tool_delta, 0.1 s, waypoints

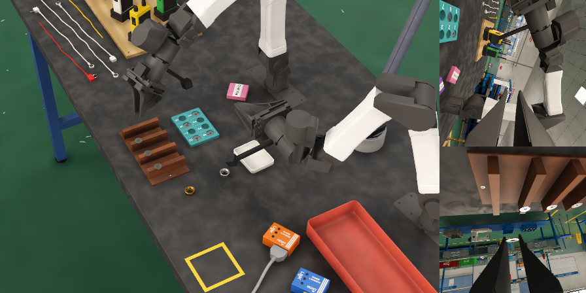R -188 1260 1356, -52 70 -49, 70 2 -72, 18. L 56 1180 1281, -48 -4 87, -8 -99 -9, 16. Camera 2207, 1 71 70, 100 -1 0

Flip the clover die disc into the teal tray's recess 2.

R487539468485495481499 L500499500500500500500
